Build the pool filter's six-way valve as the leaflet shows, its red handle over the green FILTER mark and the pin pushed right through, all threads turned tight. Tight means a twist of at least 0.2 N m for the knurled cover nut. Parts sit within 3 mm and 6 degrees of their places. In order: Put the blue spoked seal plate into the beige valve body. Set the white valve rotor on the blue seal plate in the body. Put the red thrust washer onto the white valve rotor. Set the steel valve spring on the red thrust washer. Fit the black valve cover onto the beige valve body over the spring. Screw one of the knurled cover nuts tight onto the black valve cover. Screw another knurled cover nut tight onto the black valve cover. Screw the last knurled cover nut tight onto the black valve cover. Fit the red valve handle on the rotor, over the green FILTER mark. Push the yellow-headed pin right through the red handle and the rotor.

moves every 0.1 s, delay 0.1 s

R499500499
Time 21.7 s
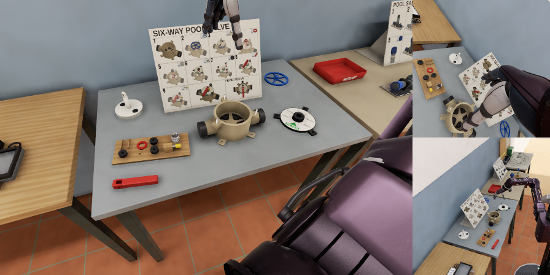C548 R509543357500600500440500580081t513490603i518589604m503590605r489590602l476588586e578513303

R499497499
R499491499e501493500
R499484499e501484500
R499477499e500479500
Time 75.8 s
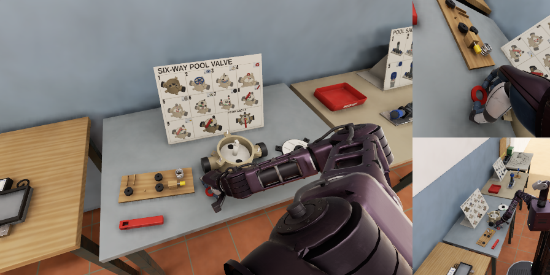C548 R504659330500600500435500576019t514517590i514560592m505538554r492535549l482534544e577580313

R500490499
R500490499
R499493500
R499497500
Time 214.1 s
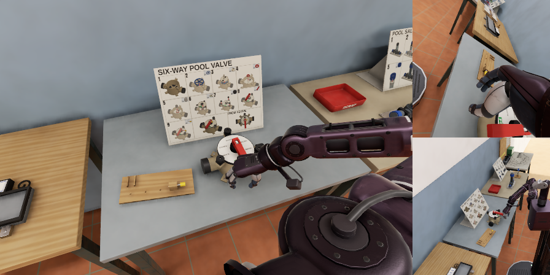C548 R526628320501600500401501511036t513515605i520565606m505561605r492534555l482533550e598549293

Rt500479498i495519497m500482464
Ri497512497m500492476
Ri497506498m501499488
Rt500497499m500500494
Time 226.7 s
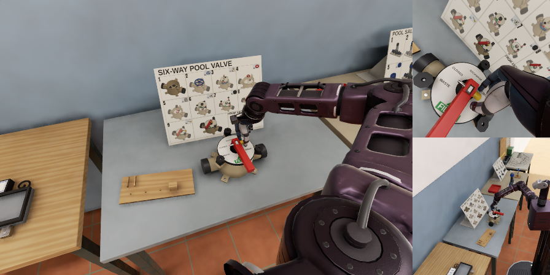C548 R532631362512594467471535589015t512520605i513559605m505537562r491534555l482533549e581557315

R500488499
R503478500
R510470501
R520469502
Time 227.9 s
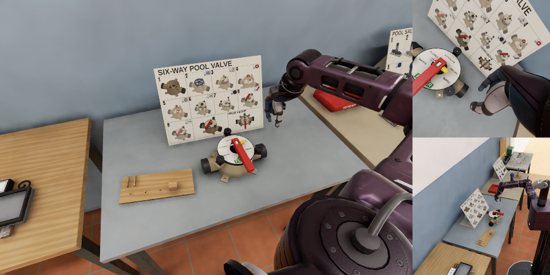C548 R554611365512594467471535589015t512520605i513559605m505537562r491534555l482533549e592553303

hold
hold
hold
hold
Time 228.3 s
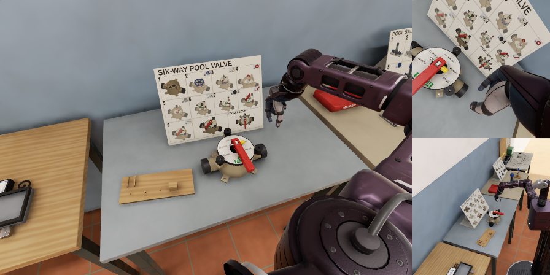C548 R554611365512594467471535589015t512520605i513559605m505537562r491534555l482533549e592553303

hold
hold
hold
hold
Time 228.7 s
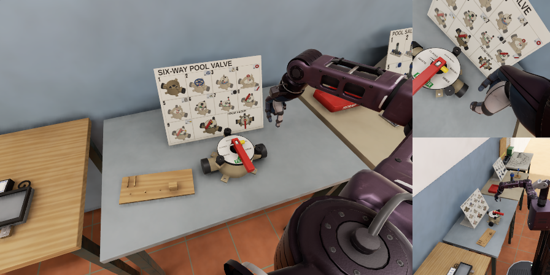C548 R554611365512594467471535589015t512520605i513559605m505537562r491534555l482533549e592553303

done
